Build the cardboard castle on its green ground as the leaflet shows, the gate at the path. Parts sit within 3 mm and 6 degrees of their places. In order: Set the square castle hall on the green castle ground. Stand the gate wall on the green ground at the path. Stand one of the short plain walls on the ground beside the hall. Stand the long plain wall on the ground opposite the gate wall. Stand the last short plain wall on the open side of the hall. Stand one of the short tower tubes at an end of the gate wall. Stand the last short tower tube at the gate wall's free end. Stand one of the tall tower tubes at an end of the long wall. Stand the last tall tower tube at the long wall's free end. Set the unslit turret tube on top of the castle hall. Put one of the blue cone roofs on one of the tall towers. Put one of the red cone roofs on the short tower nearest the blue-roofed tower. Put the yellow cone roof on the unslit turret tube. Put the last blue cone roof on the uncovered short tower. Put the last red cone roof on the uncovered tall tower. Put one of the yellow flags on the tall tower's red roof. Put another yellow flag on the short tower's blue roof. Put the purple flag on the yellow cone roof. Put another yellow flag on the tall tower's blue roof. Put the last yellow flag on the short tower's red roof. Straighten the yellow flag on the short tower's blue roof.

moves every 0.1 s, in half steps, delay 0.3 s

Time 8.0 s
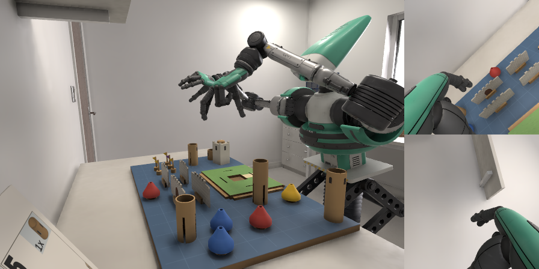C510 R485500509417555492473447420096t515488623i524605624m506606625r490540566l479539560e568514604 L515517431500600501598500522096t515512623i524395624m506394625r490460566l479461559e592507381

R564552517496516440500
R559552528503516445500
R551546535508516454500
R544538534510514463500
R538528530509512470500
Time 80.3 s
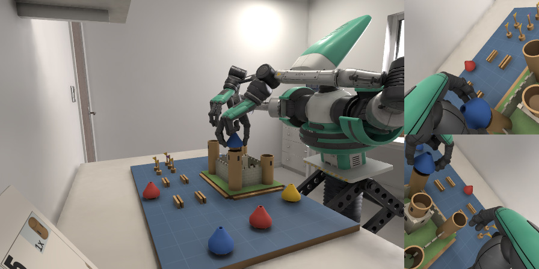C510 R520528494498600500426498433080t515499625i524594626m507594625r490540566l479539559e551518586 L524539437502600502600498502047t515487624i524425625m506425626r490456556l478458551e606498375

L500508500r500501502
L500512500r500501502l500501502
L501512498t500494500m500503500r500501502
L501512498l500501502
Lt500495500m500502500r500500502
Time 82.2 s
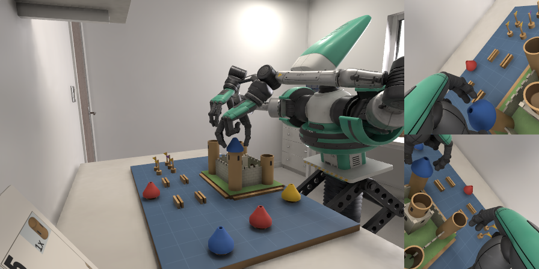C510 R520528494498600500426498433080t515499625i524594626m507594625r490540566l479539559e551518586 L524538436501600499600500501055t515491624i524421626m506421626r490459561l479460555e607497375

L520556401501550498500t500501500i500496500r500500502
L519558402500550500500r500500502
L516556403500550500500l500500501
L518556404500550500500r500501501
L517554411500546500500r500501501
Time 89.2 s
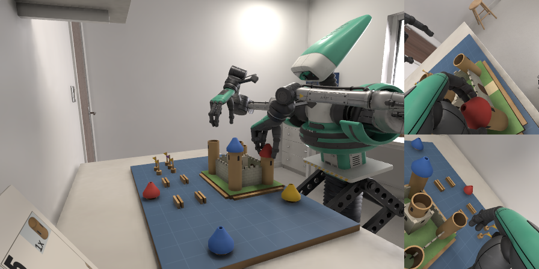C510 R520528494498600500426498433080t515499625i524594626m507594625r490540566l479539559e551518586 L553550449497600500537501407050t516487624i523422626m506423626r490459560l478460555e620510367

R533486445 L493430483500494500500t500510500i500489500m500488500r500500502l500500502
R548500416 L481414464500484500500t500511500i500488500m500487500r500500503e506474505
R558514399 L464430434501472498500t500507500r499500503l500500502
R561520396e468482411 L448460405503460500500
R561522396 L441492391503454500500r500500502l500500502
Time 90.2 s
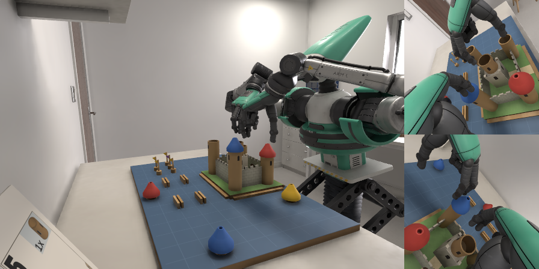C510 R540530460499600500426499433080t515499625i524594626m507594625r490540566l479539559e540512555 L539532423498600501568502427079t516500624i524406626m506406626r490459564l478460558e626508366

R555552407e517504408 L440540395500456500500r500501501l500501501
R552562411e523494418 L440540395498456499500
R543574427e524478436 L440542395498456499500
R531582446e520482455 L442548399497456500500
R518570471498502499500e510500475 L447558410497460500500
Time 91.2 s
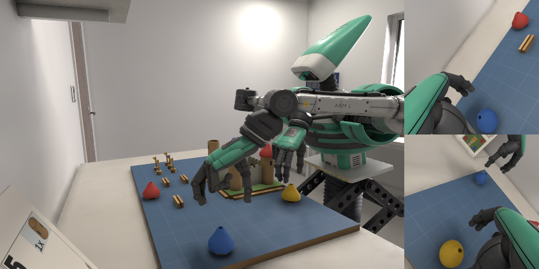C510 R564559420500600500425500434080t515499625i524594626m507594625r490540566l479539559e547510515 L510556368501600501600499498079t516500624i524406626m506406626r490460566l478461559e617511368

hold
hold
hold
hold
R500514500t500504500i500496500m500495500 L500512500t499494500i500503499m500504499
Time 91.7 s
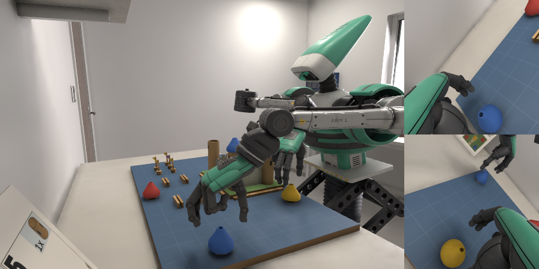C510 R563560420500600499425499434080t515499625i524594626m507594625r490540566l479539559e546510515 L508563365500600500600500503079t516500624i524406626m506406626r490460566l478461559e616513368

R500530500 L500528500
R500544500499498502500m500495500 L500544500i500504500m500505500
R500550500t500503500i500497500m500495500e497534498 L500550500t500495500i500506500m500505500e496506502
R500546500t500503500i500496500m500495500e498548496 L500546500t500495500i500506500m500505500
R503536500t500503500m500495500e500550497 L499532502i500505500m500505500
R502518501t500503500i500496500m500495500e501532498 L500518503t500496500i500505500m500505500
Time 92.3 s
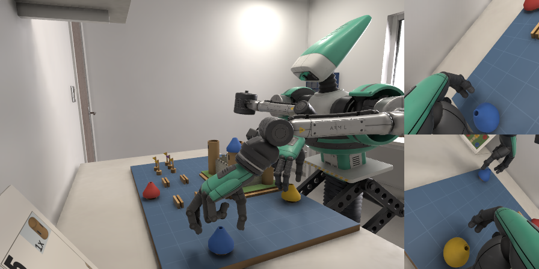C510 R563566420500600499425499433072t515503625i524590626m507589625r490540566l479539559e546513515 L508568365500600500600500503070t515495624i524409625m506410625r490460566l478461559e616514368

Rt500503500i500496500m500495500 Lt500496500i500506500m500505500
R500500500t500503500i500496500m500495500 Lt500496500m500505500
Rt500504500i500496500m500495500 Lt500496500i500505500m500505500
Ri500495500m500495500 Lt500496500i500505500m500505500
Rt500504500i500495500m500495500 Lt500501500i500505500m501500500
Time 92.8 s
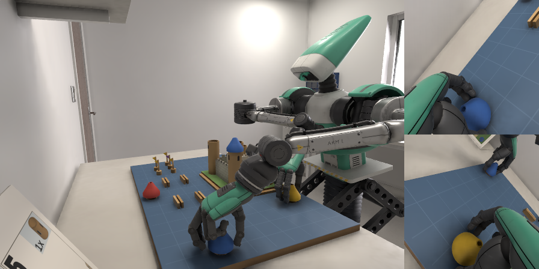C510 R563574420499600499426499433061t515507625i524585626m506581625r490540566l479539559e546522515 L508576365500600500600500503056t515489624i523418625m506418625r490460566l478461559e615515368

Rt500504500i500495500m500495500 Lt500498500i500501500m500501500
Rt500499500i500495500m500499500 Lt501493500i500501500m500502500r500500499l501500499
Ri500494500 Lt501487499i500503500m500505499r500500497l501500497
Ri500494500m500501500
Rt500502500i500499500m500499500 Lt501488498i499507499m500507498r500500497
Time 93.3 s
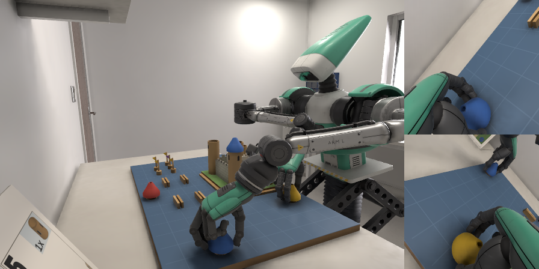C510 R563574420499600499426499433051t515511625i524578626m506575626r490540566l479539559e546522515 L508576365500600500600500503050t515488624i524423625m507422625r490460566l478461559e615515368

Rt501508499i499498499m500497499r500500499 Lm500508498r500500497l501499498
R500496500t501513499i499497499m500495499r500500497l500500498 Ll501499498
R500480500t501513499i499494499m500494499 Lt500488499r500500497l500499498
R499456502r500500497l501500497
R495426506t500512499i499491499m500493498r500500497e498462506 Lm499506499r500499497l500500498
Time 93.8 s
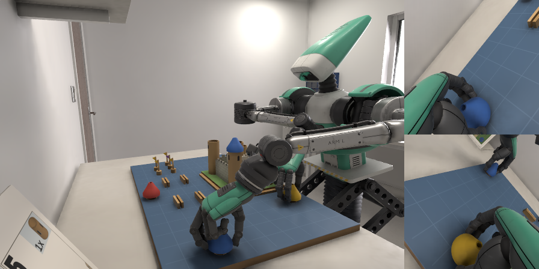C510 R563574420499600499426499433050t515510625i524574626m506574625r490540566l479539559e546522515 L508576365500600500600500503047t515485624i524423625m507423625r490460562l479460556e615515368

R489402515l501501497e498424516
R480390525t500513499i499492499r499500497e498410530 Lr500499498l500499498
R470390538e494432545
R457402553i500493499r500500497l500500498e491456557 L500498500r500499498
R446414565e487474569
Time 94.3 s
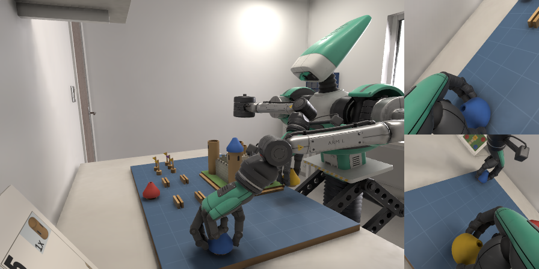C510 R562559421499600499426498433047t515511624i524573626m506573625r491540561l480539556e545513517 L508576365500600500600500503047t515485625i523424625m506423625r490459558l479460553e615515368

R435434576r500501498l500500498e486488581
R429448584 Lr499499499l500500499
R426464589
R426480592r500501499l500501499
R429494587
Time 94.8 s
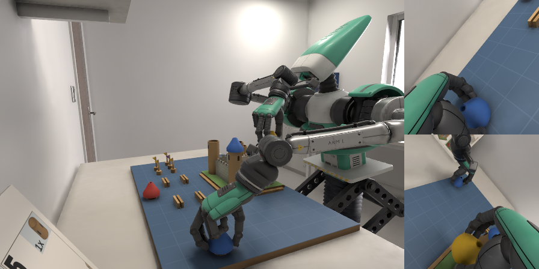C510 R550534436499600498426498433047t515511624i524573626m507573625r491540558l479540553e542502534 L508576365500600500600500503047t515485625i523424625m506423625r490458556l478459552e615515368

R439506574
R464520543t501513499r499501499l500501499e504516545
R488530513e502510518
R500524500
R501510498
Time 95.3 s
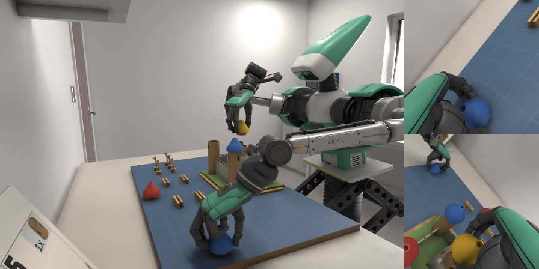C510 R530530459499600498426498433047t515511624i524573626m507573625r490542557l478541551e542506559 L508576365500600500600500503047t515485625i523424625m506423625r490458556l478459551e615515368

R500504500
hold
hold
hold
R502504501498502499500t502512499i499494499r500501500
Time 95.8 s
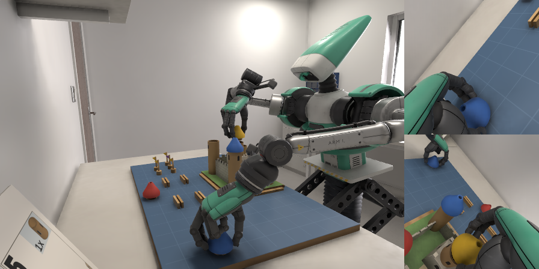C510 R529535461499600499426498433047t515511624i524573626m507573625r490542556l478542551e542508561 L508576365500600500600500503047t515485625i523424625m506423625r490458556l478459551e615515368

R503508502t502510499m500496499
R502512501t501508500i499495499
R500514500t500507500i499496499m500497500r500500501l501500501
R500514500r500499502l501499502
R500514500497500500500t500507500m500498500
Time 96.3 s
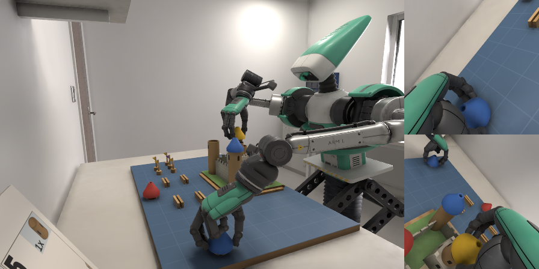C510 R529536461499600498425498434047t516511624i524573626m507573625r490543556l478542551e542509562 L508576365500600500600500503047t515485625i523424625m506423625r490458556l478459551e615515368

Ri499497499r500499502l500499502
R500502500500500500500t500506499 Lt499487498m501506499r500499500
Rr500500502l500500502
Rt500506500i500497500
Rt500504500i500498500m500499499r500500501
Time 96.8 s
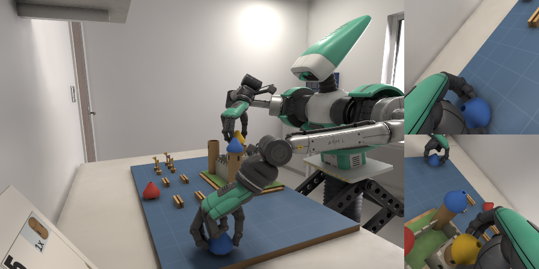C510 R529539461499600497425497434048t515510625i524573625m507573626r490542559l478541553e542511563 L508576365500600500600500503047t515485625i523424625m506423625r490458556l478459551e615515368

Rt500502500i500499500m500499500r500500499l500500499
R502498501t500499500i500501500m500501500
Rt500499500m500501500 Lt502488498
R500494500t500498500i500502500m500502500
R500484500t500498500i500503500m500503500
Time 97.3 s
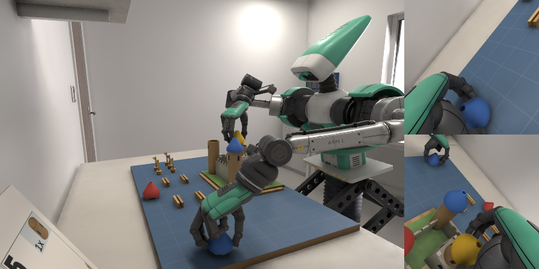C510 R529539461499600497425498434049t515509624i524574626m507574626r490542560l478541554e542511562 L508576365500600500600500503047t513485624i523424625m507423625r490457556l478459551e615515368

R500470500t500495500i500508500m500507500r500500501l500500501
R500452500t500492500i500513500m500514500r500500502l501499503
R500442500t500495500r500501503l501499504
R502448501t500499500m500507500r500501503l501499504
R502464501t500503500r500500502e504478498
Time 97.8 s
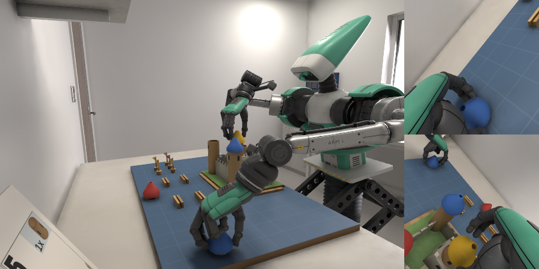C510 R529535461499600497425498434059t515505624i524580626m507579626r490542559l478540554e542509562 L508576365500600500600500503047t514485624i523424625m507423625r490457556l478459551e615515368

R500480500r500500502l500500502
hold
Rr500499501
Rr500499501
hold
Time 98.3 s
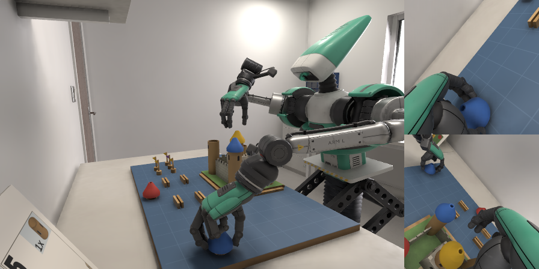C510 R529525461499600497425498434070t515504624i524589626m507589626r490542564l478539559e542504560 L508576365500600500600500503047t514485624i523424625m507423625r490457556l478459551e615515368

Rt500499500i499503500m499495498r500499501
Rt500493500i496508500m498477490
Rt500488500i494514499m498462472r500499501
Rt500486499i493514498m500463460 Lt502488499
Rt500490498i496509498m499479461
Rm500491476
Ri497500499m501497493
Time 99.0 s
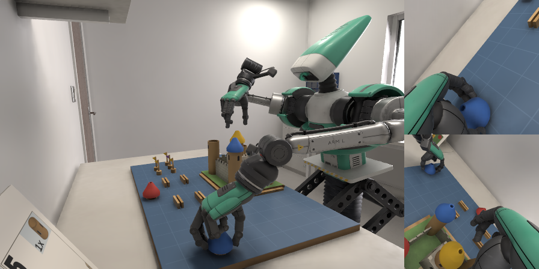C510 R529525461499600497425498434068t515495625i521599626m507558607r490540566l478539559e542504560 L508576365500600500600500503047t514485624i523424625m507423625r490457556l478459551e615515368

Rt500499500m501499496
hold
hold
hold
R484500508t500503501i500498500 L502480501
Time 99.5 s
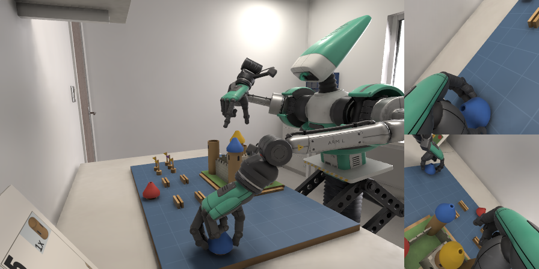C510 R529525461499600497425498434070t515488623i515602625m506543576r490540566l478539559e542504560 L508576365500600500600500503047t515485624i523424625m507423625r490457556l478459551e615515368

R465504517t500508501i500492500 L500456503
R441516531499502502500t500511501i500490500 L502424511
R417528543498504503500t500511500 L505402524
R405536550498504503500t500512500i500492499 L511392540
R399538551498504503500t500512500i500489500 L513394557e506470502
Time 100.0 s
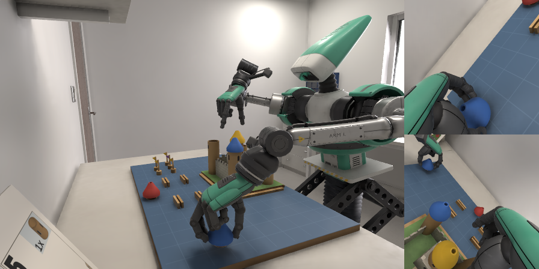C510 R524526463499600497425497434061t515493624i515595627m507544574r490540566l478539559e542505562 L508570366500600500600500503047t515485624i523424625m507423625r490457556l478459551e616514368

R398540549499506502500t500513500i500488500 L519404573e506468505
R398540549499506504500t500512500i500488500 L524416586e504468505
R399542551499504504500t500511500i500488500e502522514 L524430596
R399538551498504503500t500509500i500488500e503516510 L524438604
R399540551498504503500t500509500i500495500e498518499 L529448610501502498500
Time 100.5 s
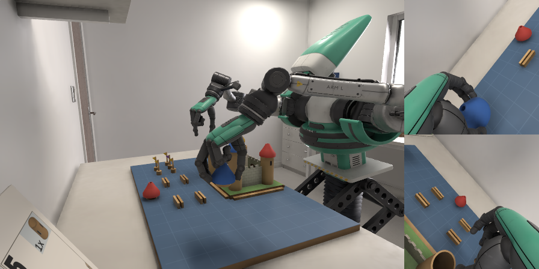C510 R497536477497600496422495438035t515512624i515579626m507544574r490540566l478539559e544513571 L511543380500600500600500503047t515485624i523424625m507423625r490457556l478459551e618507368

R399540551498504503500t500509500i500495500e496520492 L530458613
R398540549498504503500t500502500i500494499e493520483 L528466614
R398538549499506504500i500498500e492516474 L528470614
R403538546499506504500t499500500i500499500e489514465 L532476617
R412536543499504504500t500506499i500496499m500500499e489512460 L530478618
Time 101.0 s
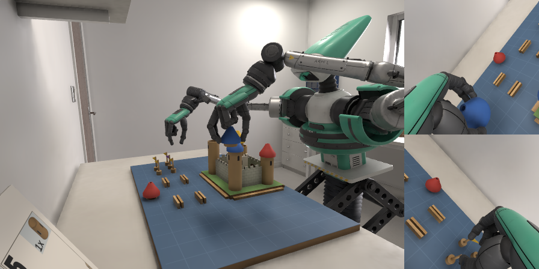C510 R469547490495600495420493440015t515526624i515567626m507543574r490540566l478539559e544519572 L518528409500600500600500502047t515485624i523424625m507423625r490457556l478459551e616500370

R436532530498502503500t500502500i500501500m499500500 L530484618
R460524518498502503500t500502500 L530488618
R483512507m500500501 L532492619
L532498619
L533508618502500501500t500487498m499506498e454462560
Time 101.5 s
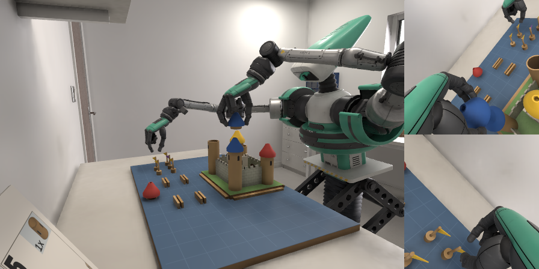C510 R447557501493600494418491443010t515528624i515563625m506543574r490540566l478539559e541522562 L526522441500600500600500502047t515485624i523424625m507423625r490457556l478459551e608490377

L530518616e455464566
L529538610e452472569
L526556600e454482568
L521578577e457496556
L512588551
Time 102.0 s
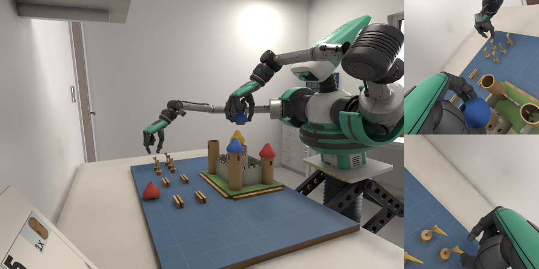C510 R445558502492599494418490444012t515528624i515565625m506543574r490540566l478539559e541523561 L534525473500600501600500502047t515485624i523424625m506423625r490457556l478459551e595480392

R500498497 L507572525
L504548508
L502524501
L500510500
hold
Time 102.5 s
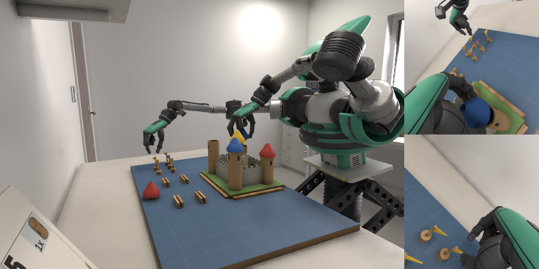C510 R445558502492599494418490444012t515528624i515565625m506543574r490540566l478539559e541523561 L538544488500600501600500502047t515485624i523424625m506423625r490457556l478459551e584480406

L501500498
hold
hold
R499512502t500503500i500498500 L499502502t499489499m500506499
R500526503t500505500i500495500 L496504502t499491499i500504499m500505499
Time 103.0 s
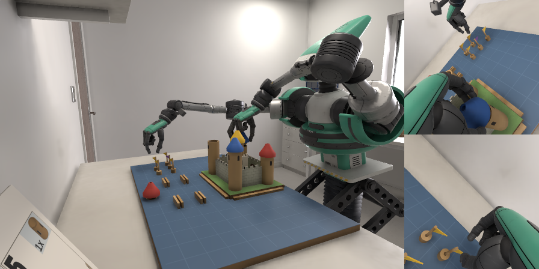C510 R445558502492599494418490444012t515528624i515565625m506543574r490540566l478539559e541523561 L538547488500600501600500502047t515485624i523424625m506423625r490457556l478459551e583481406

R500532503t500505500 L496506502t499493500i500504500m500504500
R500528500t500505500i500495500 L499506502i500503500r500500501l501500501
R501518498t500504500i500495500 L502508501502500501500t501494500i500502500m500503500r500501502l501500502
Rt500504500i501495500 L503512500l501501502
Rt500504500i501495500 L501512498t501494499r500501502l500501502
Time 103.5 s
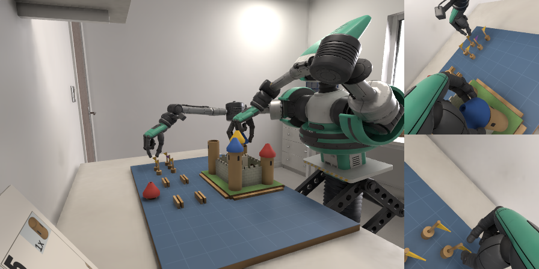C510 R445563502492599494418490444005t515532624i516561625m506543574r490540566l478539559e541525561 L538548488501600501600499502048t514486624i524424625m506423625r490457556l478459551e582481406

Rt500505500i501495500 L501510498t500495499r500501502
Rt500505500i501495500 L500506500l500500502
Rt500505500 Lr500500502
Rt500502499i500497499 Ll501500501
Rt500503498i500495498m500500498r500500498l501500499 Lt501495500r500500501
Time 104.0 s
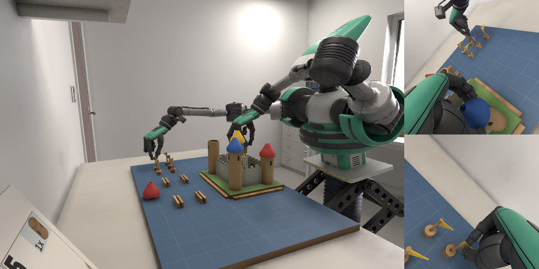C510 R445564502492599494418490444000t515539625i517554626m506543574r490540566l478539559e541526561 L538550488500600502600500502048t514486624i524423625m506423626r490459559l478460554e582482406

Rt500505498i500493498m500500497r500500497l501500498
Rm500500497
Ri501495499m500500497r500501498l500500498 Lm500502499
Lt500495500l500500501
Lt500496500i500501500
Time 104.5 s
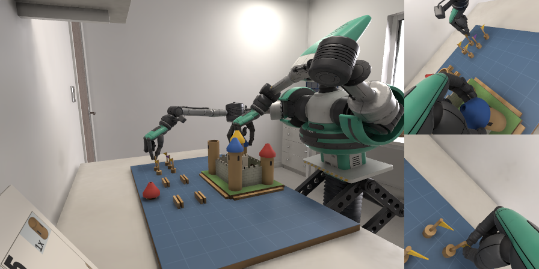C510 R445564502492599494418490444000t515539624i516552626m506544572r490540564l479539558e541526561 L538551488500600502600500502048t515487624i524423625m506423626r490459561l479460555e582483406

Lt500499500m500501500l501500500
L501498498t500501500i500499500m500500501l500500499
Lt500501500i500499500m500499501
L500494500t500502500i500498500m500498500
L502478501t500503500i500497500m500497500e509486501
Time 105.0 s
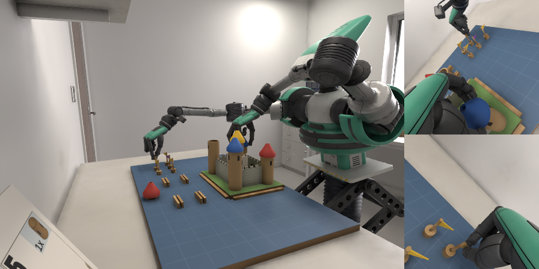C510 R445564502492599494418490444000t515539625i517551626m506544570r490541562l479539556e541526561 L538551488500600502600500502049t515487624i524423625m506422625r490459561l479460555e582483406

L498456499t500506500i500493500m500493500r500500501l501500501
L485430489t500510500i500488500m500488500r500500502l501501502
L465416477500498500500t500510500i500487500m500487499l501501503
Rt501506499m500500499r500500499 L436436456498496499500r500500502
L411470438498494499500r500500502l500500502e505512479
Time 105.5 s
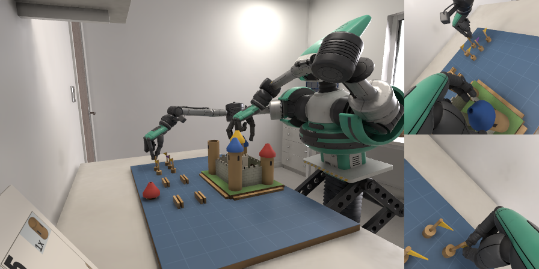C510 R445564502492599494418490444000t515539625i517551626m506544570r490541562l479539556e541526561 L537544488500600502600500502060t514492624i524417625m506417626r490459561l478460555e583480406

L398502429500494500500m500499500r500500502l500500502e497522480
L398520429500492500500e489530485
L400532430r500501501e484532491
L403540430499494502500r500501501
L403544430499492502500
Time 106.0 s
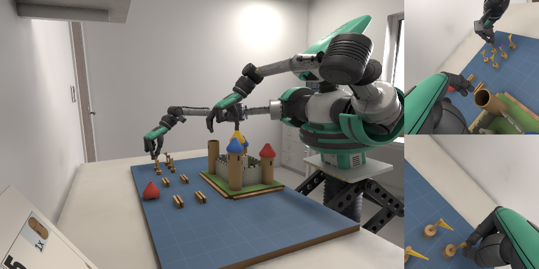C510 R445564502492599494418490444000t515539625i517552626m507544569r490541562l479539556e541526561 L516534473501600501600499506080t514501624i524406625m506406625r490459565l479461559e585482401

L403548432499492502500
L402548434499494502500e472538514
L404546435499494502500e469538522
L405544434500494503500e466540530
L405546434500494503500
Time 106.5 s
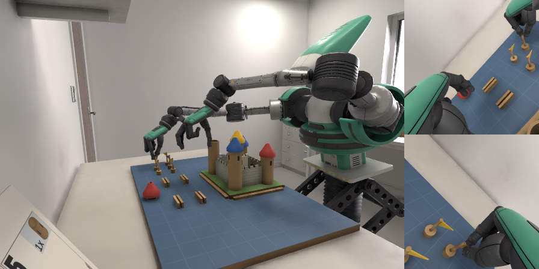C510 R445564502492599494418490444000t515539625i517552626m507544569r490541562l479539556e541526561 L490545454501600500599499513079t514501624i524406625m506406625r490460566l479461559e580492400

L407544438499494502500
L415544443499494502500
L434536458
L457530474
L478518489499498502500
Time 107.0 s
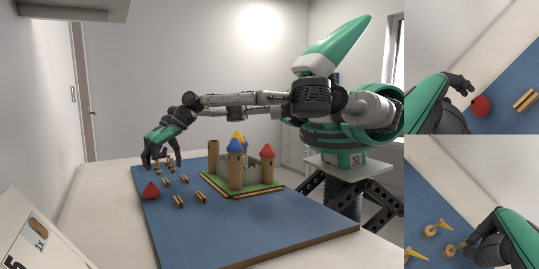C510 R445564502491599494418490444000t515539625i517552626m507544569r490541562l479539556e541526561 L465557436502600500598498518079t514501624i524406625m506406625r490460566l479461559e570504410

hold
hold
hold
hold
hold
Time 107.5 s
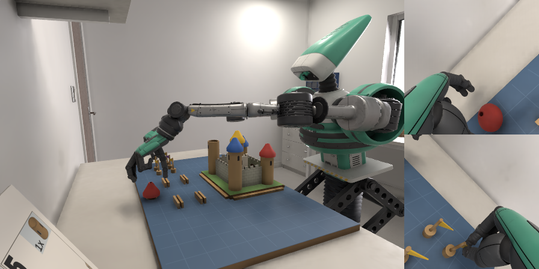C510 R445564502492599494418490444000t515539625i517552626m507544569r490541562l479539556e541526561 L457563431501600499598499520079t514501624i524406625m506406625r490460566l479461559e565513422

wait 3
L500514503502500501500t501495500i500505500m500505500
L499528502
L500542500i500505500m500505500
L500550500t500496500i500505500m500505500
L500546500t500496500i500505500m500505500
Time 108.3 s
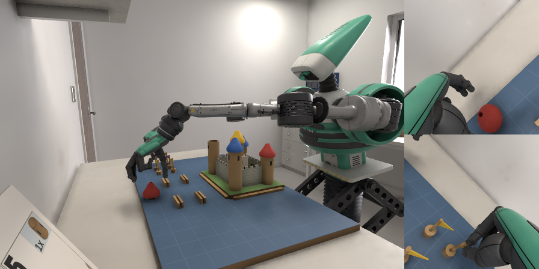C510 R445564502492599494418490444000t515539625i517552626m507544569r490541562l479539556e541526561 L457564431500600500598500520078t515500624i524407625m506407625r490460566l479461559e565514422

L500534500t500495500i500505500m500505500
L500516500t500496500i500505500m500505500
Lt500496500i500505500m500505500
Lt500496500i500505500m500505500
Lt500496500i500505500m500505500
